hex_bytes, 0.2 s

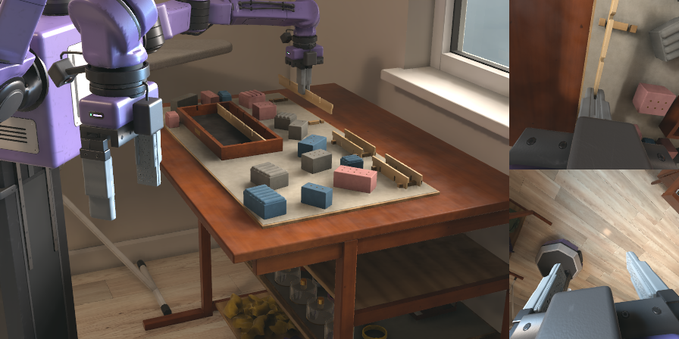R -153 360 829, 0 100 0, -38 0 -93, 94. L 134 601 2092, 0 100 0, -92 0 -39, 3. Base. Camera 679, 0 37 93, 100 1 0

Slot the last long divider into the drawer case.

80080080080080080000080C7FB802800800800FF8800800800
